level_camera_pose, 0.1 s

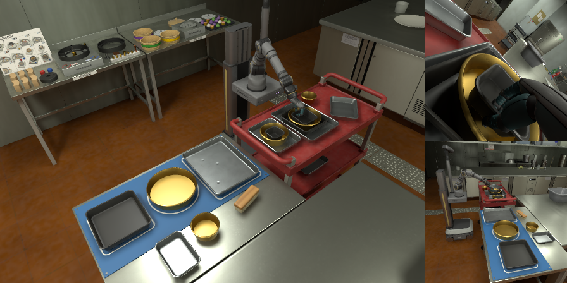R 466 1093 1467, 3 100 -4, 58 -5 -81, 0, tips 14 28 106, 17 38 97, 4 39 95. Base. Camera 1990, -3 66 75, 100 5 0
R616773617503600496558495419000t500500500i500500500m500500500 B500500500

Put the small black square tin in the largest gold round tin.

R616774617503600496558495419000t501531488i498487490m501492493
